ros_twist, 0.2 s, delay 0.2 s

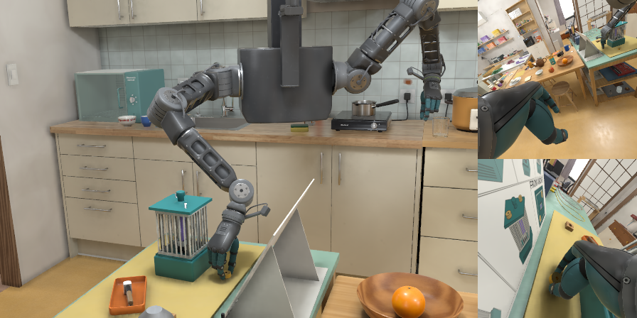R 579 -265 24, -1 0 -100, 77 -63 0, 10, tips 15 29 124, 15 65 126, 7 44 70, -10 40 63. L -17 545 332, -2 -17 -98, -99 17 0, 23, tips 15 -20 124, 15 -73 125, 7 -43 74, -10 -40 66. Base. Camera 1837 -310 644, -97 7 -23, 8 100 -3

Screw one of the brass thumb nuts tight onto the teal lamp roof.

right_twist: {linear: {x: 0.003, y: 0.000, z: 0.252}, angular: {x: 0.00, y: 0.00, z: 0.00}}
right_gripper: {position: 0.000}
right_thumb: {thumb_x: 0.000, thumb_y: 0.000, thumb_z: 0.000}
right_index: {index_x: 0.000, index_y: 0.000, index_z: 0.000}
right_middle: {middle_x: 0.000, middle_y: 0.001, middle_z: -0.009}
right_ring: {ring_x: 0.000, ring_y: 0.000, ring_z: -0.014}
left_twist: {linear: {x: 0.000, y: 0.000, z: 0.000}, angular: {x: 0.00, y: 0.00, z: 0.00}}
left_gripper: {position: 0.023}
left_thumb: {thumb_x: 0.000, thumb_y: 0.000, thumb_z: 0.000}
left_index: {index_x: 0.000, index_y: 0.000, index_z: 0.000}
left_middle: {middle_x: 0.000, middle_y: 0.000, middle_z: 0.000}
left_ring: {ring_x: 0.000, ring_y: 0.000, ring_z: 0.000}
cmd_vel: {linear: {x: 0.000, y: 0.000}, angular: {z: 0.00}}
